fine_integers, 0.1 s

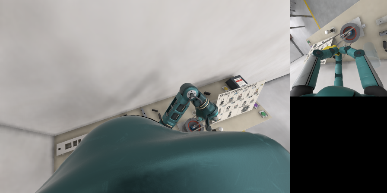R 151 -398 1110, -19 -38 -91, 81 46 -36, 3, tips 0 -9 152, 9 5 151, -9 5 152. Base. Head -20 62. Camera 91 -22 1700, 44 -16 -88, -34 -94 0
15080,-39809,111006,14750,26762,-6764,331,0,-900,15156,906,523,15135,-901,520,15221,0,0,0,-3489,10814

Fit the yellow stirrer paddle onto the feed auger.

15059,-39701,107594,14737,26761,-6775,0,-100,-416,14881,-306,516,14552,792,-376,14121,-11,0,0,-3485,10814
